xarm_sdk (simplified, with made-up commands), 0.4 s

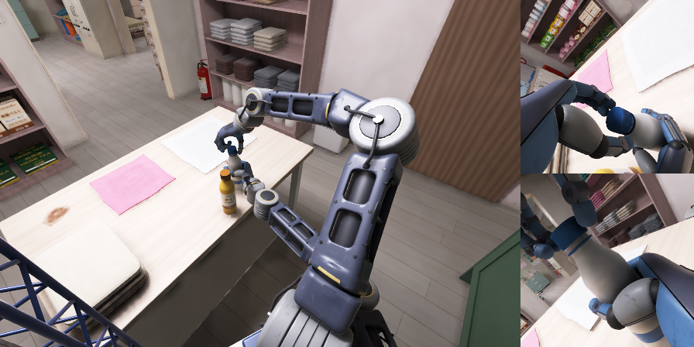R 278 709 817, -65 75 -6, 75 66 0, 7, tips 13 28 101, 16 52 103, 4 44 99, -11 50 101. L 291 688 901, -1 0 -100, 72 -70 0, 40, tips 13 -13 105, 20 -66 105, 5 -66 105, -9 -34 55. Camera 98 76 1397, 32 65 -69, 90 -44 0
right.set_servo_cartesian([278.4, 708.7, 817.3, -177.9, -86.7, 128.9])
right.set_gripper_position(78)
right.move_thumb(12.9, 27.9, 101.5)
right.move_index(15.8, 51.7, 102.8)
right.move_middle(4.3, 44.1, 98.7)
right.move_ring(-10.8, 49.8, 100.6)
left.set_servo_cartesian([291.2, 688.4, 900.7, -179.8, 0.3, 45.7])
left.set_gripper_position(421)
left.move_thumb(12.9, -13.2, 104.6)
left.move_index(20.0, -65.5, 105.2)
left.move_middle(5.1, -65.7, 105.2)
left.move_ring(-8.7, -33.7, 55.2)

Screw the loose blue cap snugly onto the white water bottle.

right.set_servo_cartesian([278.0, 708.8, 816.6, -177.3, -86.7, 128.3])
right.set_gripper_position(0)
right.move_thumb(16.9, 57.3, 88.2)
right.move_index(16.8, 35.7, 97.8)
right.move_middle(4.3, 41.7, 97.3)
right.move_ring(-10.5, 46.3, 99.6)
left.set_servo_cartesian([290.7, 688.8, 899.6, -179.8, 0.3, 45.7])
left.set_gripper_position(417)
left.move_thumb(12.7, -13.3, 104.6)
left.move_index(20.0, -66.2, 105.6)
left.move_middle(5.2, -65.6, 105.2)
left.move_ring(-8.7, -33.7, 55.3)
